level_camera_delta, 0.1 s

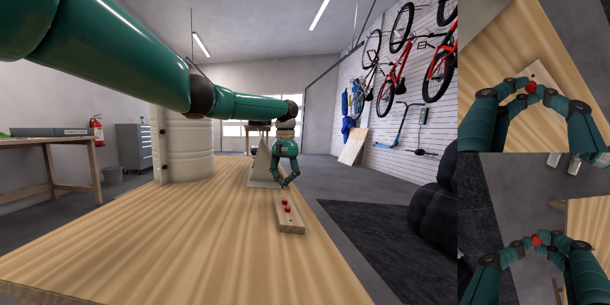R 345 51 138, 0 100 1, -97 0 23, 4, tips 0 -10 145, 12 13 146, -12 8 146. L 187 180 502, 1 100 0, 65 -1 -76, 0, tips 0 10 143, 12 -15 147, -12 3 142. Base. Head 34 9. Camera 883, 0 16 99, 100 0 0

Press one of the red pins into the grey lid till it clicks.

R500478500500500500496t500519490i500478489m500491496 L500477500500500500500t500485493i500522490m500504497 B500500500 E500500
